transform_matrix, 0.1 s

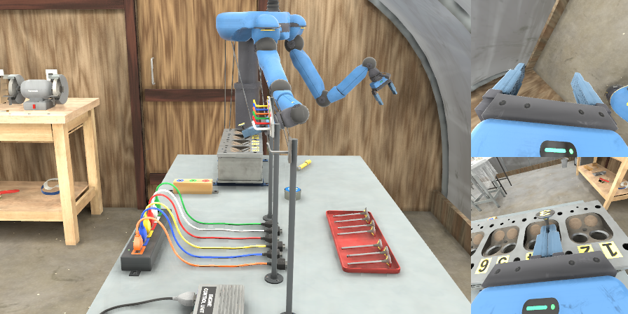R 253 -826 141, -86 -37 -35, -40 92 1, 4. L 619 289 143, 47 27 -84, -58 -62 -52, 94. Base. Camera 1025 -2489 580, -42 86 -28, 90 44 0
right matrix: -0.316 -0.401 -0.860 0.253 -0.144 0.916 -0.374 -0.826 0.938 0.006 -0.347 0.141; gripper: 0.004
left matrix: 0.669 -0.579 0.467 0.619 -0.731 -0.625 0.273 0.289 0.134 -0.524 -0.841 0.143; gripper: 0.094
base: 0.000 0.000 0.000

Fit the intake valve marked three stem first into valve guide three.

right matrix: -0.317 -0.401 -0.859 0.254 -0.143 0.916 -0.375 -0.826 0.937 0.004 -0.348 0.141; gripper: 0.014
